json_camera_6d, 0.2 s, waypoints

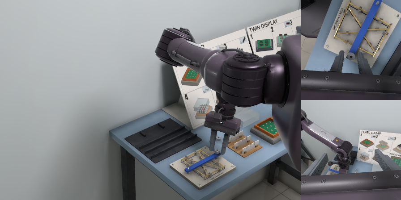R 431 -191 1343, -81 8 58, 50 -43 75, 110. L 230 167 1550, -12 93 34, -86 -27 44, 31. Base. Camera 991, 0 -86 -51
{"right": {"position": [0.431, -0.191, 1.343], "rotation": [-0.316, -0.897, -0.309, 0.496, -0.434, 0.752], "gripper": 0.110}, "left": {"position": [0.230, 0.167, 1.550], "rotation": [-0.500, 0.237, -0.833, -0.857, -0.271, 0.437], "gripper": 0.031}, "base": [0.000, 0.000, 0.000]}

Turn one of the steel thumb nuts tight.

{"right": {"position": [0.430, -0.191, 1.343], "rotation": [-0.316, -0.897, -0.310, 0.496, -0.434, 0.752], "gripper": 0.110}, "left": {"position": [0.230, 0.168, 1.551], "rotation": [-0.152, 0.387, -0.910, -0.988, -0.086, 0.128], "gripper": 0.031}, "base": [0.000, 0.000, 0.000]}
